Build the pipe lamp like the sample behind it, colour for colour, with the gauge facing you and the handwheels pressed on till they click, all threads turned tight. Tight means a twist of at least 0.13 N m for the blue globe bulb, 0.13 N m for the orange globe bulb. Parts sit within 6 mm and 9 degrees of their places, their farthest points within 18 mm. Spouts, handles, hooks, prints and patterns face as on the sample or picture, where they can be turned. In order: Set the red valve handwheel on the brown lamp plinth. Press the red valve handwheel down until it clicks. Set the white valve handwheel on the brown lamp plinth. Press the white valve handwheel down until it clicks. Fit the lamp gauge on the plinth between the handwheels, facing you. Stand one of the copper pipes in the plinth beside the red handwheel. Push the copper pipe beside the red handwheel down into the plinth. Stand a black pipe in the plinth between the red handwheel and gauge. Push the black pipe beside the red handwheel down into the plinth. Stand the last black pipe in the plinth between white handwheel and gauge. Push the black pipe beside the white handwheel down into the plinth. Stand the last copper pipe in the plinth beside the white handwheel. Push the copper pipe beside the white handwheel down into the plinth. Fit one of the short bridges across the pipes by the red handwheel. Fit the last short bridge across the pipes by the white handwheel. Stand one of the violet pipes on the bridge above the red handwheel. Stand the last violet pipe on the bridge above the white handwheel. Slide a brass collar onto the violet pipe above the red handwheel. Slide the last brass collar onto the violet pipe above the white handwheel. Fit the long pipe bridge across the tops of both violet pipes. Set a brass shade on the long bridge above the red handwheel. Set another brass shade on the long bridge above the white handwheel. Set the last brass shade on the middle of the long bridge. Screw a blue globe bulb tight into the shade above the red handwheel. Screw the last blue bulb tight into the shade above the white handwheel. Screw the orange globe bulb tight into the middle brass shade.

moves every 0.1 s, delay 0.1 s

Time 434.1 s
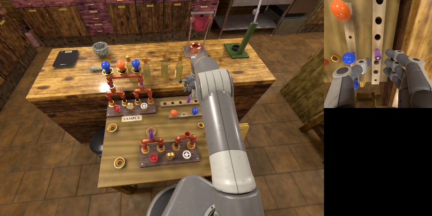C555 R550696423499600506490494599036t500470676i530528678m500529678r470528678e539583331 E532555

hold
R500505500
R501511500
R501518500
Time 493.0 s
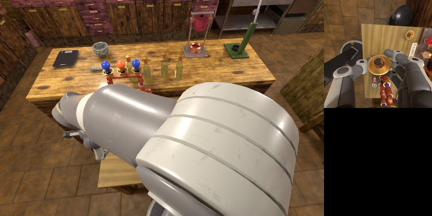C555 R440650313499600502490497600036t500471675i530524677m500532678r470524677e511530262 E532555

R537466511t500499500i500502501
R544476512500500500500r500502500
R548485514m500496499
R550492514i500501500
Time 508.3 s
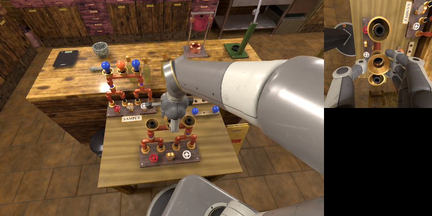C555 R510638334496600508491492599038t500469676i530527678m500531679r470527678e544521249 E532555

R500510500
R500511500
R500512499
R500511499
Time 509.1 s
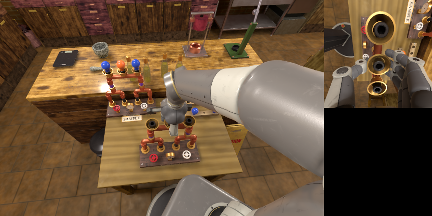C555 R510646334496600508491492599038t500469676i530527678m500531679r470527678e541521253 E532555

Rt500501500m500498500
R500500500t500501500m500499500
R500499500t500498500i500502500m500502500r500502500
R500498500t500497500i500503500m500503500r500503500
Rt500495500i500505500m500504500r500505500
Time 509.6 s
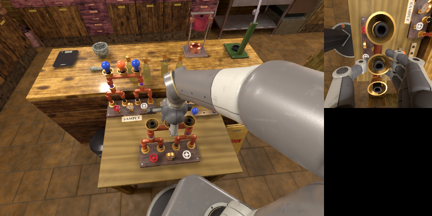C555 R510646334496600508491492599042t500468676i530529678m500533679r470528678e542521253 E532555

R500498500t500492500i500508500m500507500r500509500
Rt500485499i500516500m500514499r500516500
R500499500m500511499
R501498500r500509500
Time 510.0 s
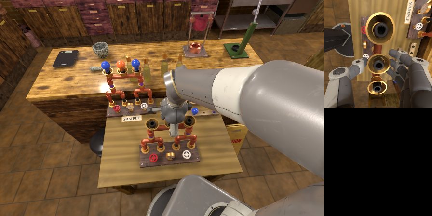C555 R510645334496600508491492599061t500458676i530540678m500542679r470540678e542521252 E532555

R501497500t500496500
R500494500
R500488500500499500500
R500476500500494500500
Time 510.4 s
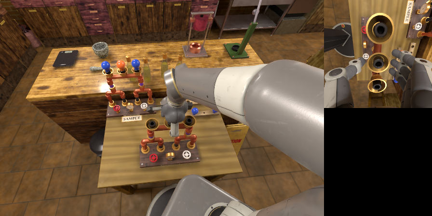C555 R510643334496600508491492599071t500452676i530546678m500546678r470546678e543521252 E532555

R502467502499487500500
R505463506499478500500
R508464511499470499500
R513476517499467499500
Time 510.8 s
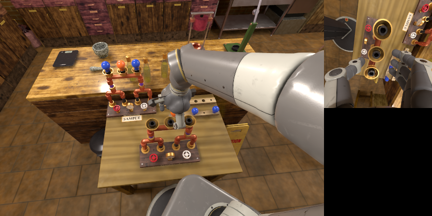C555 R512627337494600506459492591072t500451676i530546678m500547678r470546678e547520247 E532555

R517491522499467498500
R521508529499468498500
R524521533499469499500
R525530534500471499500e477510538
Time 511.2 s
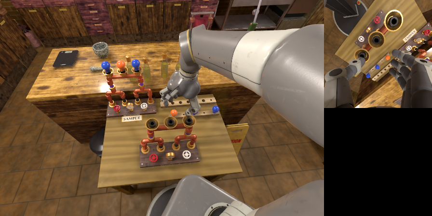C555 R519627347494600502424494565072t500451676i530546678m500547678r470546678e543521254 E532555

R525534532500474499500
R523534531501475499500
R525535532501475499500
R525535531501475499500
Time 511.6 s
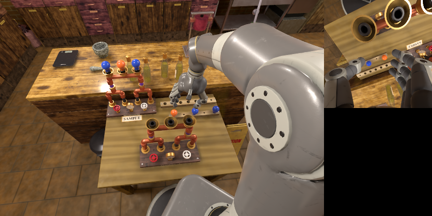C555 R530642361495600499404496529072t500451676i530546678m500547678r470546678e535526272 E532555

R524535531502475499500
R523535531502475499500
R524535531502476499500
R524535531502477500500
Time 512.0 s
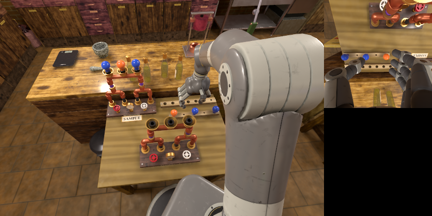C555 R543659377498600498401497486072t500451676i530546678m500547678r470546678e535538295 E532555

R523536531502478500500e508526536
R521538529502478499500
R519540527502477499500
R518542523502475499500
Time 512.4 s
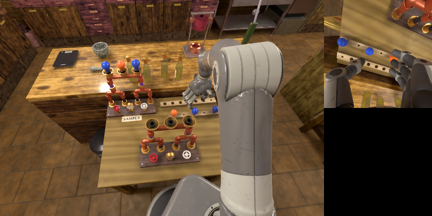C555 R553677390499600498412498453072t500451676i530546678m500547678r470546678e540551311 E532555

R516544520502473500500
R510541514502474500500
R505536509502478500500e518520514
R501525504502484500500e517513508
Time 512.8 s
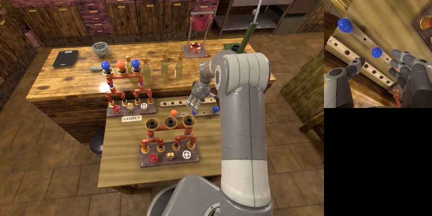C555 R558693396500600498433499426072t500451676i530546678m500547678r470546678e546561319 E532555

R501514501502490500500e512506504
R499506501501495500500e505502501
R499502500
hold
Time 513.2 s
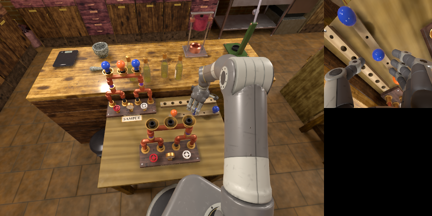C555 R558699397500600500444499417072t500451676i530546678m500547678r470546678e551566322 E532555

hold
hold
hold
R500504500t500505500i500495500m500495500r500495500
R501509500e506504502
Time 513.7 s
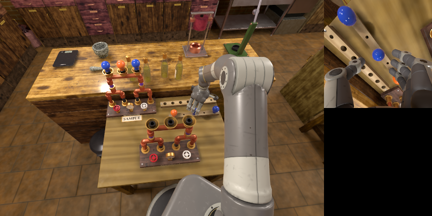C555 R558699397500600500443500418071t500452676i530546678m500546678r470546678e551566323 E532555

R501516500t500505500m500495500r500495500e510508504
R501521500501500500500i500499500m500499500r500499500e512512506
R500521500t500512498i500494499m500494499r500494499e511512506
R500516500t500504500i500498500m500498500r500498500e507511506
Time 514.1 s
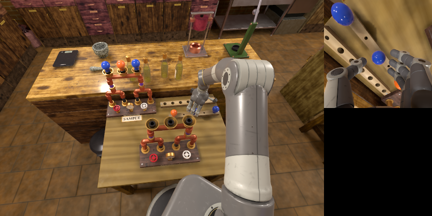C555 R558706397500600500443500418062t500456676i530542678m500542678r470541678e555569324 E532555

R500512500t500513497i500493499m500492499r500493499
R500509500t500496501i500501501m500501501r500501501
Rt500495501
hold
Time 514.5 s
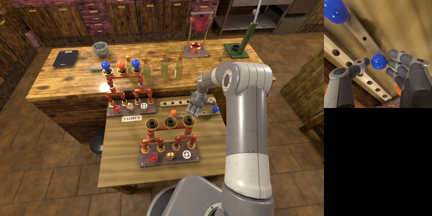C555 R558712397500600500443500418051t500463675i530537678m500538678r470537678e557573326 E532555

Rm500501500
hold
Rt500504500i500496500m500495500r500495500
Rt500512500i500488500m500488500r500489500
Rt500508499i500496499m500496499r500496499
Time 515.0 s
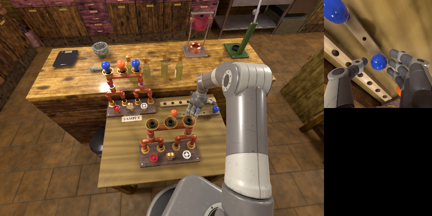C555 R558712397500600501443500418056t500459676i530538678m500539678r470538678e557573326 E532555

R500501500499500500500t500518496i500491498m500491498r500491498
Rt500525491i500489497m500486496r500488497
R500501499t500526490i500487496m500483495r500487496
Rt500525491i500487497m500475494r500487497
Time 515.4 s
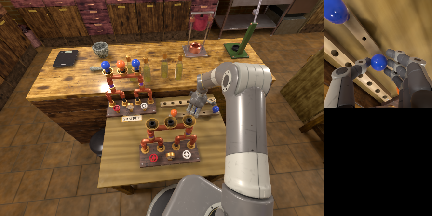C555 R558712397500600500443500418041t500471674i530527676m500536678r470527677e557574327 E532555

Rt500522492i500491498m500471492
R500499499t500521493i500494500m500469492r500496500
R500495499t500518494i500497500m500477495r500500501
R500488499500500500500t500515496i500499500m500480496r500503501
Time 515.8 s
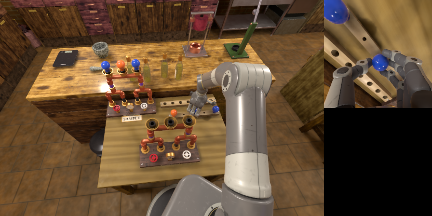C555 R558712397500600500443500418040t500474674i530519675m500538679r470516674e557574327 E532555

R500476499500499500500t500511497i500501500m500482496r500504501
R499466498500497500500t500507498i500502500m500483496r500505501
R496456497500493500500t500505499i500503501m500484497r500505502
R494451494499491500500t500503499i500504501m500485497r500504501e506471480
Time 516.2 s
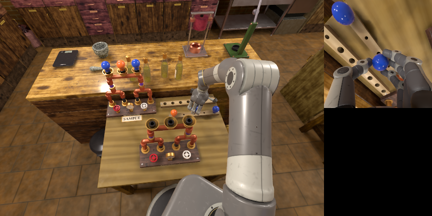C555 R558703397500600500445500416041t500473674i530520676m500538679r470520675e557567323 E532555

R490450491499490500500t500503499i500505501r500503501e505470477
R486452487500490500500t500503499i500503501m500487497e504470475
R482454483500490500500t500506499i500501500m500484496e504471474
R478456480499490500500t500510498i500498500m500483496r500498500
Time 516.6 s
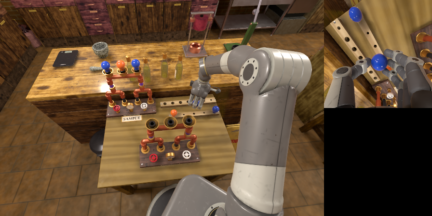C555 R554681393500600501458501409042t500470675i530525677m500536679r470524677e559553312 E532555

R475460478499490500500t500513496i500496499m500483496r500497499
R472463475499490500500t500514496r500496499
R470466473499491500500t500512497m500485497
R469467472499491500500t500510497m500486497r500499500
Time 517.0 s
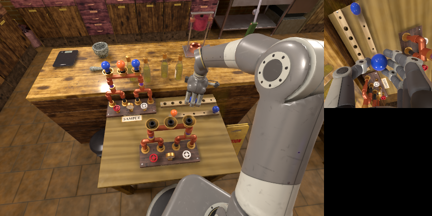C555 R543663383500600501473501404041t500470676i530522676m500535679r470521676e557541300 E532555

R469468472499491500500t500508498i500501501m500487498r500501501
R469468472499491500500t500506499i500502501r500503501e498484473
R469469472499491501500t500505499i500503501m500488498e505487475
R471469473499491501500t500504499r500503500e507489477
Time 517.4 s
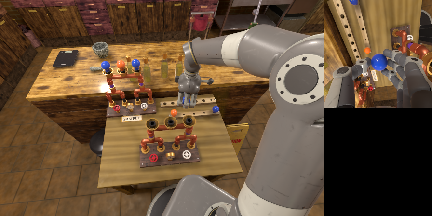C555 R529648370501600501487501401042t500470676i530522677m500535679r470521677e553532286 E532555

R470468473499491500500t500504499i500503501m500490498e508491479
R469468472499491500500t500503500r500502501e509493481
R469468472499491500500t500505499i500501500m500488497r500501500e510494483
R469468472499491500500t500506498e511496486
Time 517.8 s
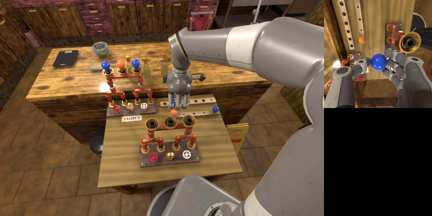C555 R515634358501600501501501400042t500468676i530525678m500534679r470524677e556527276 E532555

R469469472499491501500m500490498e510497489
R468471472499491501500e509498492
R466475470499489501500t500509498i500499500m500488497r500499500e508500496
R466483469499488500500t500511497i500497500m500487497r500497500e508502503
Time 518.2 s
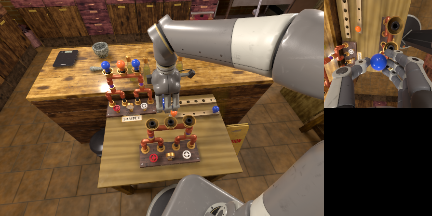C555 R501620345500600501515501401042t500468676i530525677m500534679r470525677e559525270 E532555

R473501475499487500500t500512497m500486497e514507516
R482518484499487501500e518513528
R491520493499491501500t500509498m500488498e516513526
R497514497500495501500t500506498i500502500m500489497r500502500e510509517
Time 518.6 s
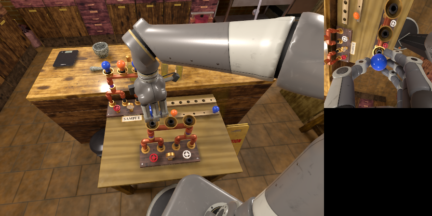C555 R489621334500600500536500407041t500469676i530522677m500534679r470522677e566529278 E532555

R499506498t500504499i500503500m500490497r500503500e505505508
Rt500503499i500503500
R500500500499500500500t500504499m500491498
R500500500t500508498i500499500m500489498r500499500
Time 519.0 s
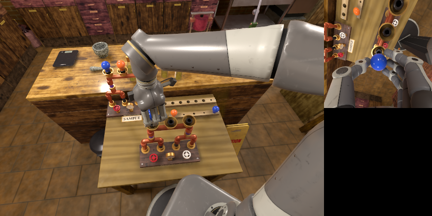C555 R488624334500600500538500408042t500468676i530525677m500533679r470524677e567531280 E532555

R500500500500500500500t500513496i500497499m500487497r500497499
Rt500516496i500495499m500485497r500495499
R501503500t500515496
R501506500t500513497i500498500r500498500
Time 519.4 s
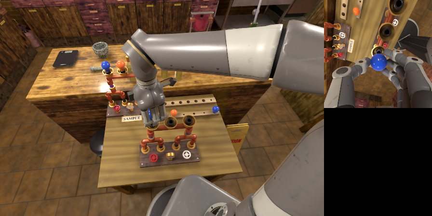C555 R488624334500600500539500408041t500469676i530523677m500534679r470522676e567531280 E532555

R501508499t500508498i500501501m500487497r500501501
R500507499t500505499i500503501m500488497r500503501
R500507500t500504499i500504501m500489498r500504501
R500507500t500503499i500504500m500490497
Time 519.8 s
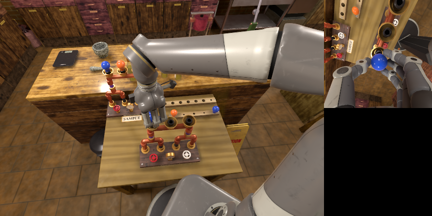C555 R488627333500600500538500408042t500470676i530522677m500535679r470521677e568531281 E532555

R500506500t500503499m500491498r500503500
R501505500t500503499i500502500r500503500
Rt500506499i500500501m500489498r500501500
R501502500500500500500t500509498i500498500m500487497r500498500
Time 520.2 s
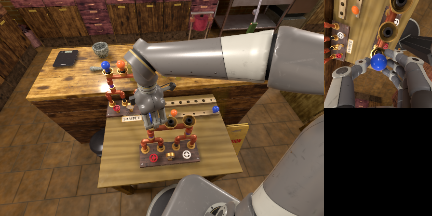C555 R488630334500600500539500408042t500468676i530526677m500534679r470525677e568532282 E532555

Rt500515496i500495499m500484496r500494499
Ri500495498
R501501500500504500500t500512497i500497499m500486497r500497499
R501501500500523500500t500509498i500501500m500487497r500501500
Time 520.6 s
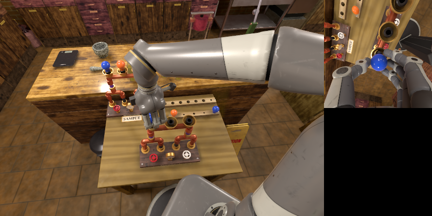C555 R488630334500600501538501407041t500470676i530522676m500534679r470521676e568532282 E532555

R501501499500543500500t500507499m500488498r500503501
R501501499500552500500t500505499i500503501m500489498
R501501500499554500500t500505499r500503501
R501501500499555500500t500505499
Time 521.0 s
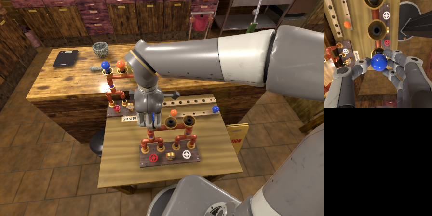C555 R489630334500600501485501401042t500469676i530523677m500535679r470523677e562528276 E532555

R501501499500554500500t500504499i500501500
R501501498500554501500
R501501498500554501500t500506499m500487497
R501501499500553500500t500508498i500499500r500499499
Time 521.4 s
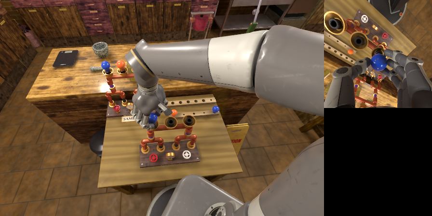C555 R489630333500600501411500454042t500468676i530524677m500534679r470524677e553524267 E532555

R500501499500552500500t500510498m500486497
R500501499500551501500r500498500
R500501499500549501500r500499500
R500501499500548501500t500508498m500488497
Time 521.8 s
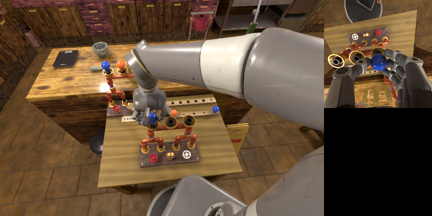C555 R489630333500600501405500531041t500469676i530524677m500534679r470523677e548523263 E532555

R499501499500548501500t500507498m500488497r500501500
R499501499500548501500t500506499i500501500m500489497
R499501500500549501500t500505499
R499501500500549500500r500501500
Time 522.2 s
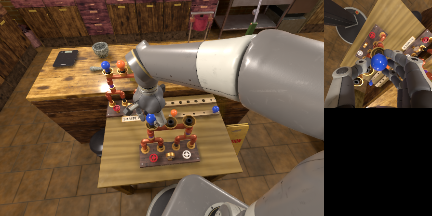C555 R489630333500600500444500583042t500469676i530524677m500534679r470523677e547523262 E532555

R499501500501549500500t500506499m500487497
R499501500501548500500t500507498i500499500m500486497r500499500
R500501500501548501500t500508498
R500501501501549501500t500509498
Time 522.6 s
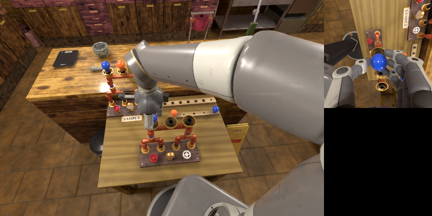C555 R489630332500600500516500599042t500469676i530524677m500534679r470524677e545522261 E532555

R499500500500549500500
R499500501500549500500t500508498m500488497
R500501501501548500500
R500501500501548500500t500506499i500501500m500489497r500501500
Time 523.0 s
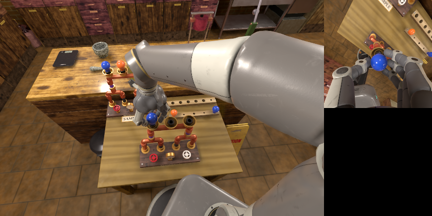C555 R489630333500600500580500560042t500469676i530524677m500534679r470523677e544522261 E532555

R501500500500548500500
R501500501500549500500
R500501501500549499500m500487497
R500501500500548499500t500507498
